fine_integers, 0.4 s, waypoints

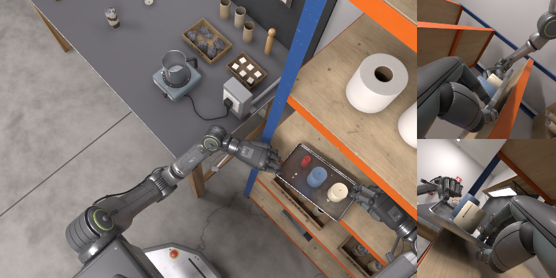R 781 -184 194, 5 72 -69, 2 69 73, 9, tips 18 38 148, 28 63 148, 7 66 150, -12 51 66, -26 50 61. L 653 44 188, 47 -65 -60, -6 65 -75, 0, tips 19 -39 148, 20 -61 148, 8 -53 75, -12 -51 67, -27 -50 60. Camera 267 -63 1448, 22 26 -94, 74 -67 -2
78077,-18415,19359,599,28496,12262,893,1759,3792,14770,2780,6324,14842,698,6607,14951,-1182,5127,6646,-2587,4972,6056,65320,4359,18841,-3547,24682,-11027,48,1889,-3899,14829,1995,-6137,14780,768,-5318,7479,-1173,-5147,6654,-2654,-5015,6048

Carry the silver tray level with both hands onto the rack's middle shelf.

80162,-18266,18373,584,28722,11395,0,2181,7099,13376,2595,5564,14515,677,5861,14629,-1199,5151,6629,-2535,4975,6042,67586,4041,17272,-3608,24529,-11091,0,1840,-7394,13331,2294,-4525,14073,764,-5321,7473,-1183,-5166,6639,-2615,-5017,6039
